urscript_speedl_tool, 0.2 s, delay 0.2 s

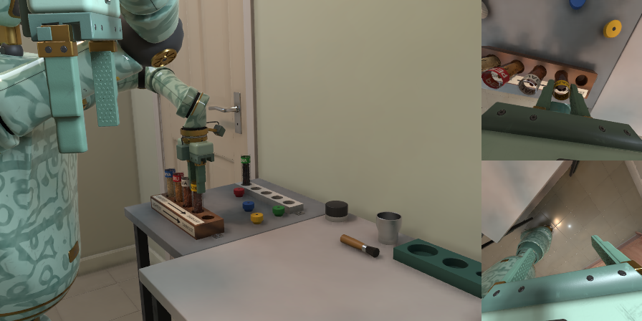R -136 69 422, 0 100 0, 4 0 -100, 110. L -123 358 1156, 0 100 0, 54 0 -84, 30. Base. Camera 1261, -1 25 97, 100 3 0

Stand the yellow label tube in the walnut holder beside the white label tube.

speedl(in_tool([0.000, 0.000, 0.000, 0.00, 0.00, 0.00]), a=5) # right
rq_move(0) # right
speedl(in_tool([-0.006, -0.002, -0.005, 0.00, 0.00, 0.00]), a=5) # left
rq_move(153) # left
set_base([0.000, 0.000, 0.00])
